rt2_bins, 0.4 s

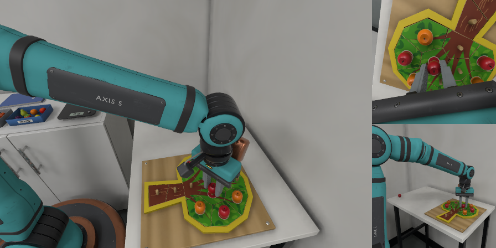R 523 -344 49, 0 0 -100, -15 99 0, 26. Base. Camera 299 -536 483, 48 64 -60, 78 -62 -4

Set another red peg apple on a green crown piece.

0 128 128 121 128 128 128 254 128 128 128
